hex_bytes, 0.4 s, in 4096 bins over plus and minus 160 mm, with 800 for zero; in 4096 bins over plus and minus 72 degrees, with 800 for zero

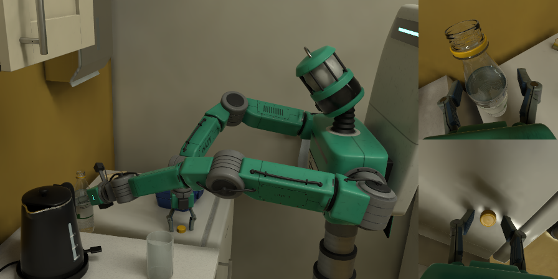R -64 783 1312, 0 100 0, 98 0 18, 54. L -391 678 1297, -77 42 49, 54 0 84, 98. Base. Camera 1647, 1 34 94, 100 -4 0

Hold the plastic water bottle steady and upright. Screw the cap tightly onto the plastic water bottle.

8007FC7FD7FD7FE800D008087FF7FF7FE8078038EA800800800
